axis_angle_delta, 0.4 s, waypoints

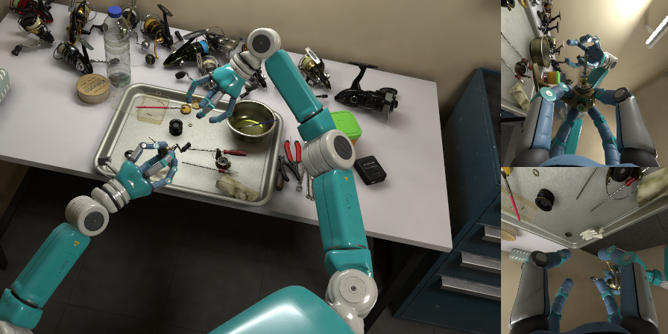R 644 -258 176, 10 66 -74, -70 57 42, 55, tips 0 -34 123, 35 0 123, 0 34 123, -34 0 123. L 558 -115 179, 17 -97 15, 72 23 66, 28, tips 0 23 123, 26 0 123, 0 -19 122, -16 0 121. Camera -105 295 1097, 45 -46 -77, -58 -80 13

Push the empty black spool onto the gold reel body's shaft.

right position: 2.7 0.1 -2.5; rotation: -0.30 0.42 -0.86 34.3; thumb: 0.0 0.0 0.0; index: 0.0 0.0 0.0; middle: 0.0 0.0 0.0; ring: 0.0 0.0 0.0
left position: -1.4 1.9 -0.2; rotation: 0.55 -0.80 0.23 28.9; gripper: 1.3; thumb: 0.1 -1.9 -1.0; index: -2.7 0.1 -1.4; middle: 0.4 1.7 -0.9; ring: 1.1 0.1 -0.5
